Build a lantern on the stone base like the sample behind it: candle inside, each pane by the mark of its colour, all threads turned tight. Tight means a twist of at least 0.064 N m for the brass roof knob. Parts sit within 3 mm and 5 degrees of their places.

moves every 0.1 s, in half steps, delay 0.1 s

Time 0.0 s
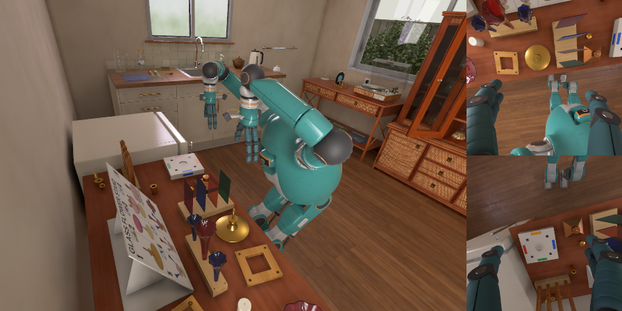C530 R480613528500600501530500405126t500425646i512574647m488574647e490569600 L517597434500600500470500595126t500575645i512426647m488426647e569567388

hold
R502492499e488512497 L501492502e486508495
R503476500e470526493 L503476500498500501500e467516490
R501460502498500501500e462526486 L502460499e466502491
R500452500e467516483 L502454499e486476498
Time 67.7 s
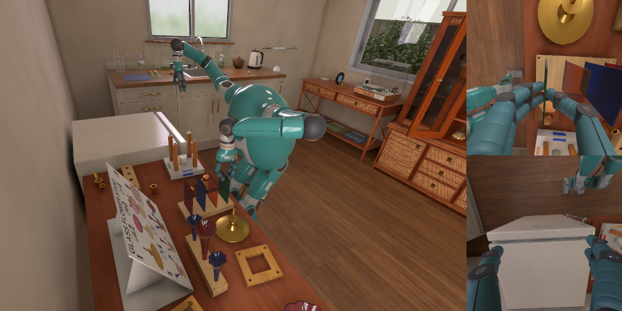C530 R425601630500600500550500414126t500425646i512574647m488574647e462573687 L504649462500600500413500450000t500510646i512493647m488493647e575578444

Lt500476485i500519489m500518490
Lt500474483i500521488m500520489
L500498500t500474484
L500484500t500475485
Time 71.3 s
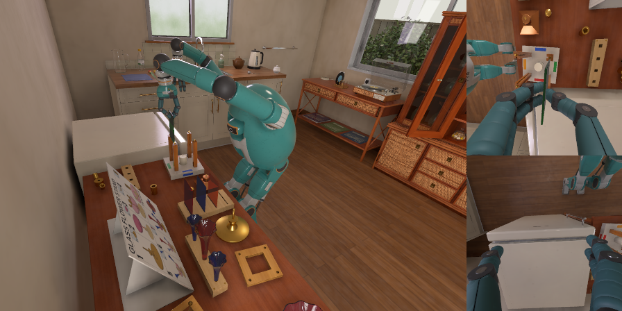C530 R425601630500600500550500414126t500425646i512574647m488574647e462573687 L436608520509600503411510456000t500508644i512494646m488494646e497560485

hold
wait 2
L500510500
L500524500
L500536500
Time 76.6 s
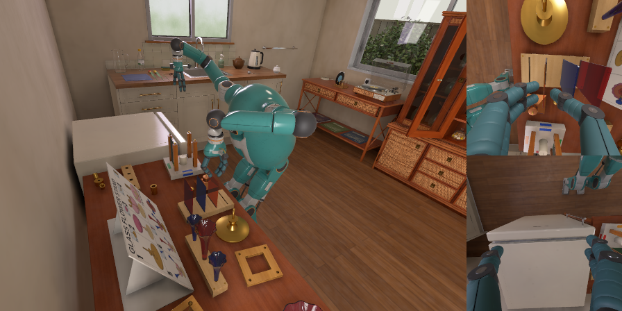C530 R425601630500600500550500414126t500425646i512574647m488574647e462573687 L492641455500600501413501450017t500518645i512484646m488484647e566575443

hold
L498508501
L498518501498500501500
L500532500
L500540500
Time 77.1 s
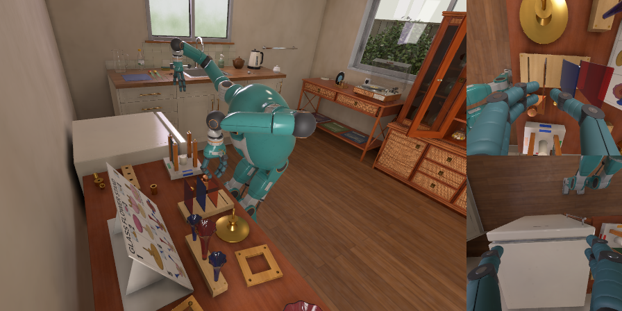C530 R425601630500600500550500414126t500425646i512574647m488574647e462573687 L492642455500600500413500450017t500518645i512484646m488484647e566576443

L500534500
L500524500
L500512500
L500504500
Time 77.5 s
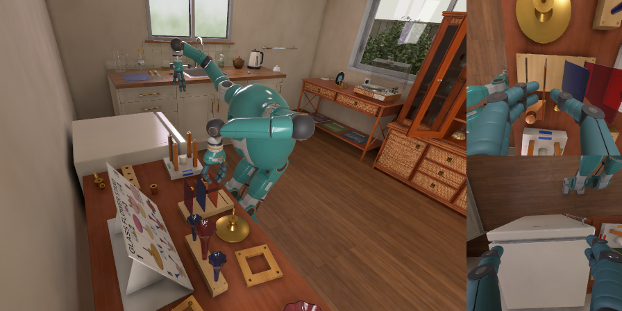C530 R425601630500600500550500414126t500425646i512574647m488574647e462573687 L492649455500600500413500450017t500518645i512484646m488484647e565577443

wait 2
Lt500495500i500504500m500505500
hold
Li500504500m500506500
Lt500495500i500505500m500506500
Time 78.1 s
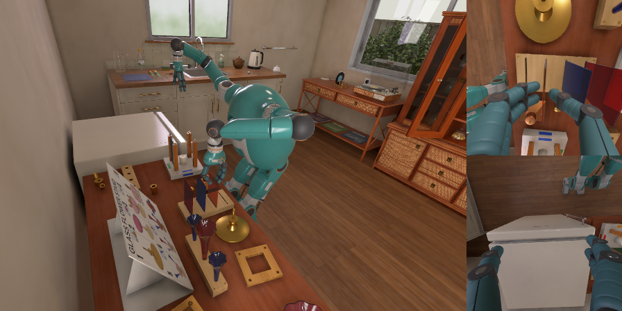C530 R425601630500600500550500414126t500425646i512574647m488574647e462573687 L492650455500600500413500450011t500515645i512486646m488486647e565578443

Lt500496500i500505500m500506500
Lt500496500i500505500m500506500
Lt500495500i500505500
Lt500499500i500502500m500502499
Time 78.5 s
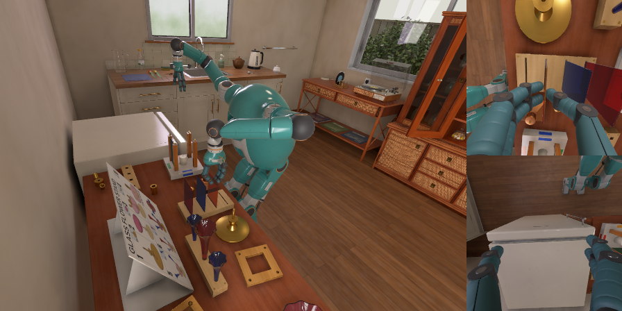C530 R425601630500600500550500414126t500425646i512574647m488574647e462573687 L492650455500600500413500450001t500510645i512491647m488492647e565578443

Lt500490495i500507497m500509496
Lt500480488i500515492m500517491
Lt500472482i500521488m500523487
Lt500474483
L500492500t500474484
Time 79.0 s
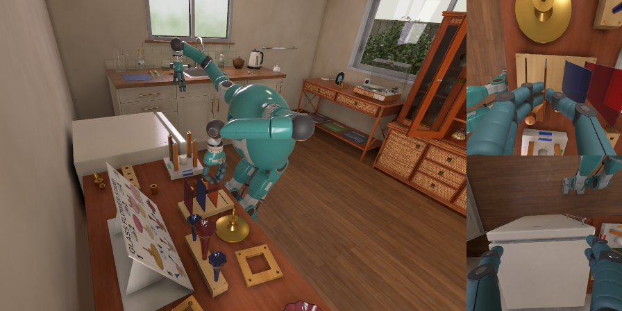C530 R425601630500600500550500414126t500425646i512574647m488574647e462573687 L492650455500600500413500450000t500508644i512494646m488494646e565578443

L500478500m500523488
L500454500
L500432500499500498500
L500408503500502497500e502472509
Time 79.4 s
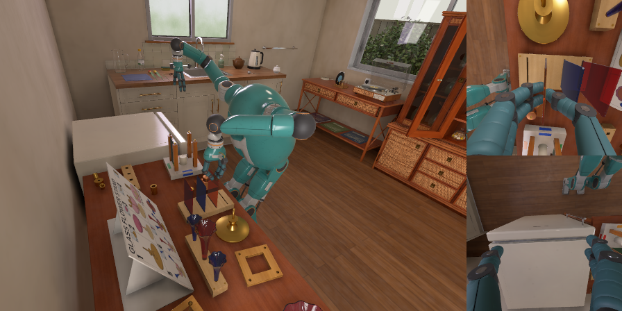C530 R425601630500600500550500414126t500425646i512574647m488574647e462573687 L492643455500600500413500450000t500507644i512494646m488494647e566577443

L499390508
L498386527502502499500
L493398553502502496500
L488420580502502496500
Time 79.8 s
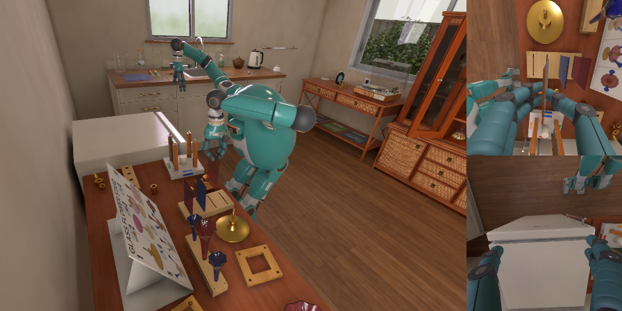C530 R425601630500600500550500414126t500425646i512574647m488574647e462573687 L491618461502600501413502451000t500507644i512494646m488494647e563569445

L483446603500502497500
L481466614500502497500e443460521
L482474619502502496500
L481476620503502498500
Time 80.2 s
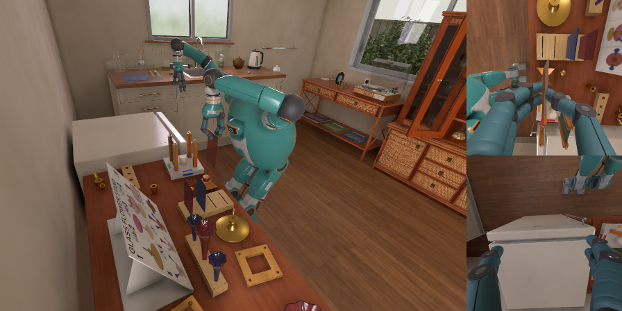C530 R425601630500600501550500414126t500425646i512574647m488574647e462573687 L487609484504600501412504453000t500507644i512494646m488494647e551561449

L478478620503502498500
L471478617
L460478613502502499500e417460556
L444478605503502498500e412464566
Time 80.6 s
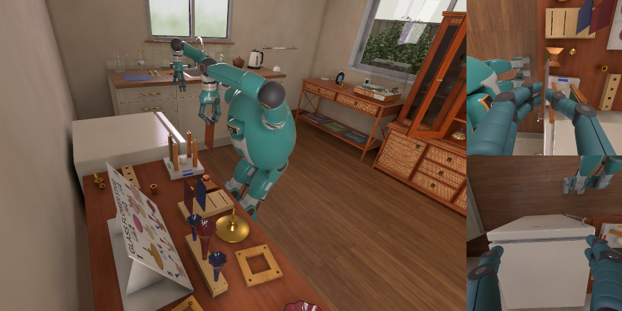C530 R425601630500600501550500414126t500425646i512574647m488574647e462573687 L482605507505600502412505454000t500507644i512494646m488494647e538556456

L427478593503502498500e407474573
L419482579503502498500e413484574
L420488566502502499500
L435500547502502499500
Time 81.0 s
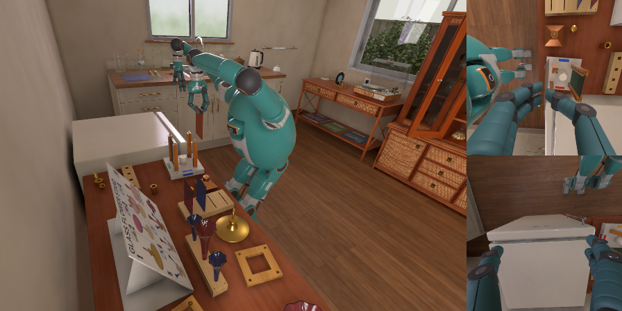C530 R425601630500600501550500414126t500425646i512574647m488574647e462573687 L467601525508600503411508455000t500507644i512494646m488494647e519549471

L459512529
L481516512
L494508502
hold
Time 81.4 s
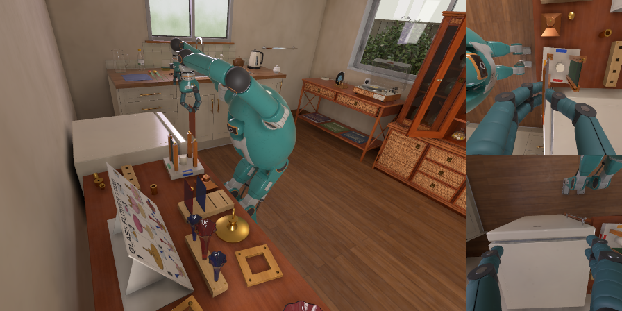C530 R425601630500600501550500414126t500425646i512574647m488574647e462573687 L459603531508600503411509456000t500507644i512494646m488494647e509551479

L500500500
hold
L499502498500502500500
L499506498503504500500
L499506498504504499500
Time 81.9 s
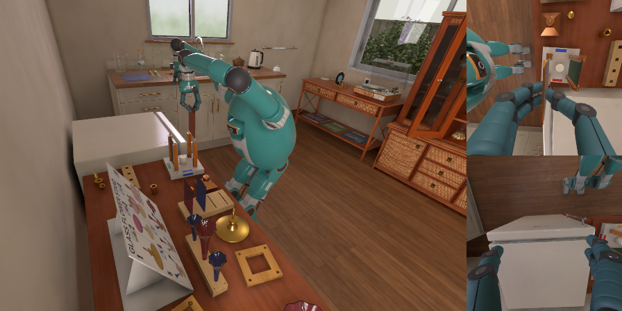C530 R425601630500600500550500414126t500425646i512574647m488574647e462573687 L458603531508600503410509457000t500507644i512494646m488494647e509551478

hold
hold
hold
L501500502
L501502502
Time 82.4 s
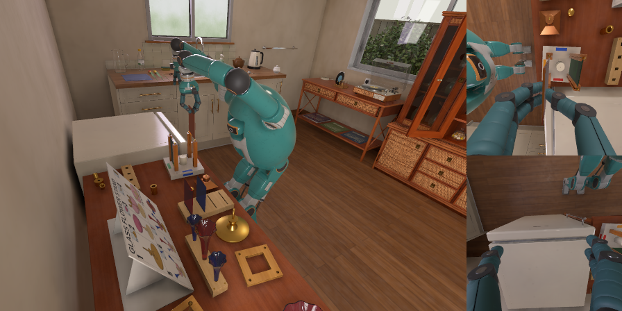C530 R425601630500600500550500414126t500425646i512574647m488574647e462573687 L458604531508600505410510458000t500507644i512494646m488494647e509552478

L500510500
L500518500
L500516500
L498510501
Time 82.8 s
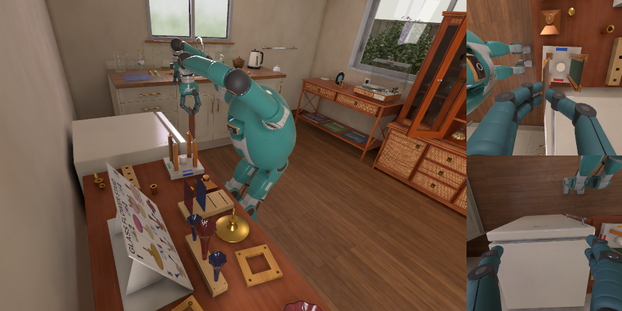C530 R425601630500600500550500414126t500425646i512574647m488574647e462573687 L459607531508600505410510458000t500507644i512494646m488494647e509553477

L500506500
L500502500
hold
hold
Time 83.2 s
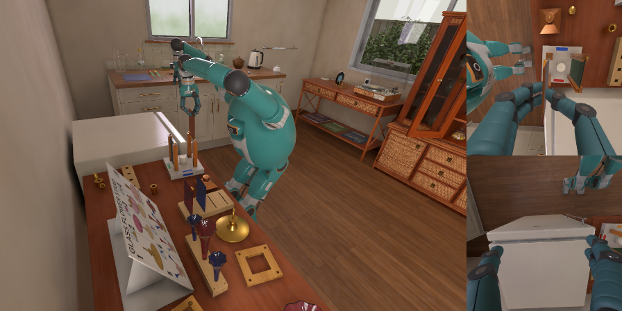C530 R425601630500600500550500414126t500425646i512574647m488574647e462573687 L458608531508600505410510458000t500507644i512494646m488494647e508553477

L500510500
L502524499
L502536499
L499544498
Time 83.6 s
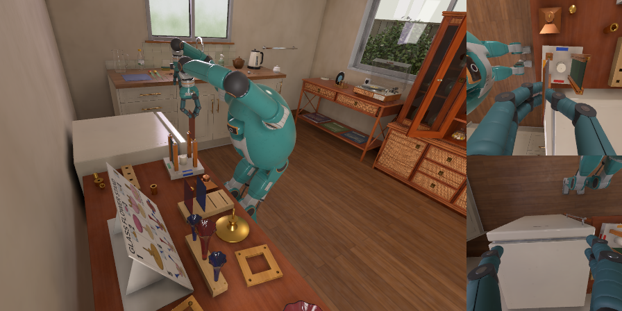C530 R425601630500600500550500414126t500425646i512574647m488574647e462573687 L459612531508600505410510458000t500507644i512494646m488494647e508555476

L499558498
L498570501
L498576501t500475485i500521489m500523487
L499576498
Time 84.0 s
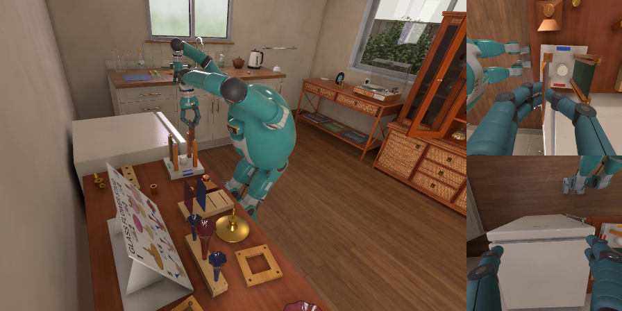C530 R425601630500600500550500414126t500425646i512574647m488574647e462573687 L459624531508600505410510458000t500507644i512494646m488494647e506559474

L499576498e488526494
L500572500
L498558501
L500540500
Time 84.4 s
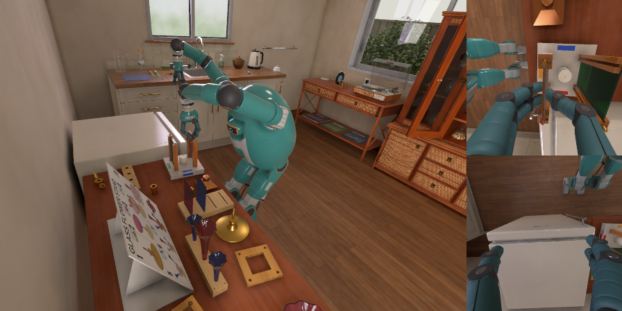C530 R425601630500600500550500414126t500425646i512574647m488574647e462573687 L459640531509599505410510458000t500507644i512494646m488494647e503565473

L500520500
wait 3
Lt500487493i500511495m500512494
Lt500501500i500501500m500501500
Lt500502500i500499500m500499500
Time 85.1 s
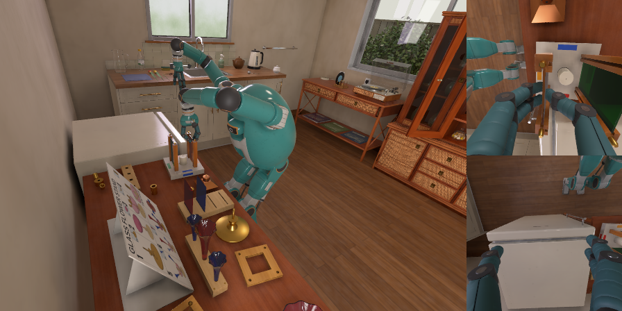C530 R425601630500600500550500414126t500425646i512574647m488574647e462573687 L459644531508600505410510458000t500508644i512493646m488494647e502568473

Lt500502500i500497500m500497500
Lt500503500i500496500m500496500
Lt500507500i500492500m500490500
Lt500507500
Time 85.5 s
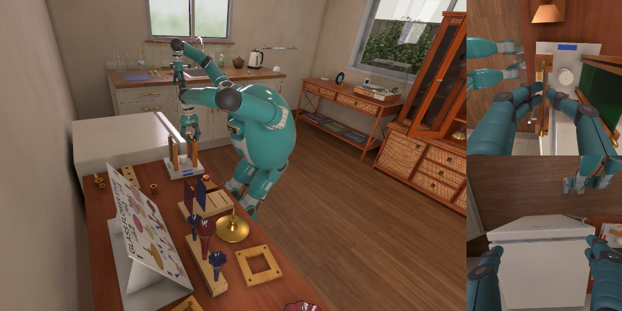C530 R425601630500600500550500414126t500425646i512574647m488574647e462573687 L459644531508600505410510458003t500511645i512491646m488491647e502568473

L500500500m500494499
Lt500502501m500498500
hold
L500490500
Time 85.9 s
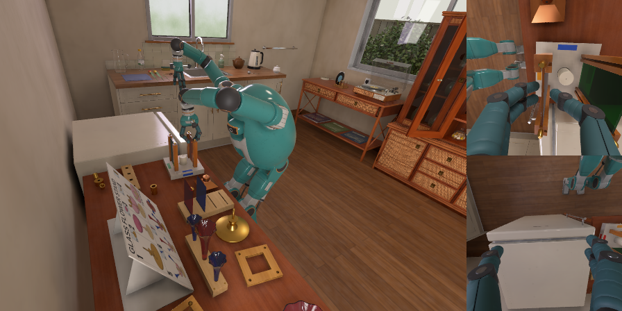C530 R425601630500600500550500414126t500425646i512574647m488574647e462573687 L459644531508600505410510458016t500517645i512484646m488484646e502568473

L500474500
L500454497
L500436493
L499436468498498501500
